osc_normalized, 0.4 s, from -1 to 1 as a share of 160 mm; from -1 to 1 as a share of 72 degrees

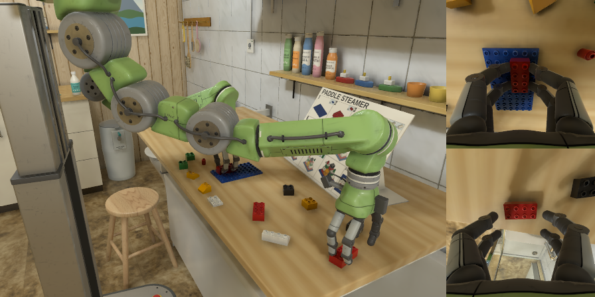R 553 -513 908, 0 0 -100, 93 38 0, 74, tips 18 -45 147, 18 45 147, -18 45 147, -18 -45 146. L 429 9 886, 0 -1 -100, -13 99 -1, 24, tips 19 19 145, 18 -22 145, -18 -21 146, -18 19 145. Base. Camera 127 -986 1360, 26 89 -36, 96 -29 -2

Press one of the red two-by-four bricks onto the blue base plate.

[-0.001, 0.002, 0.001, 0.000, 0.000, 0.000, -0.17, 0.000, 0.000, 0.000, 0.000, 0.000, 0.000, 0.000, 0.000, 0.000, 0.000, 0.000, 0.000, -0.005, -0.005, -0.030, 0.000, 0.000, 0.000, 0.85, 0.000, 0.000, 0.000, 0.000, 0.000, 0.000, 0.000, 0.000, 0.000, 0.000, 0.000, 0.000, 0.000, 0.000, 0.000]
